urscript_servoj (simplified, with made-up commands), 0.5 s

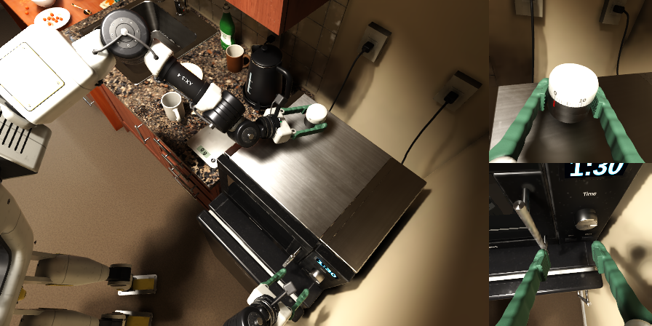R joints 92 11 -74 66 -46 -26 -106, 770 23 1026, 54 41 -73, 72 -68 14, 64. L joints -52 142 42 83 -19 -50 -35, 850 485 1178, 89 37 -26, 38 -92 0, 59. Torso joints 526. Camera 629 -47 1912, 1 46 -89, 100 0 1
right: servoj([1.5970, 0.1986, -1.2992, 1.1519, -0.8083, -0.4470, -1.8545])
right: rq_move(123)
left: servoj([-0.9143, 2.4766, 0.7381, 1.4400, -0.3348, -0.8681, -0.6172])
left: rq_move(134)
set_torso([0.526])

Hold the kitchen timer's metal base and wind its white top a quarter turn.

right: servoj([1.6502, 0.1468, -1.1623, 1.1736, -1.0456, -0.3158, -1.6566])
left: servoj([-0.7882, 2.4098, 0.6585, 1.7551, -0.1921, -0.9707, -0.9473])
left: rq_move(154)
